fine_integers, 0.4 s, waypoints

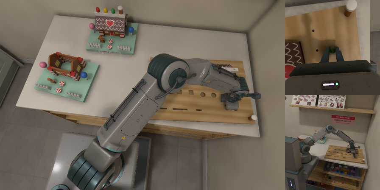R 425 -570 35, 0 -34 -94, -100 0 0, 20. Base. Camera 144 -149 797, 34 5 -94, 13 -99 0
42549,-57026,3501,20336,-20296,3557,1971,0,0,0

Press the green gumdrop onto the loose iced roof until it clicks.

43008,-56939,5466,20428,-20213,3575,42,-1,0,2
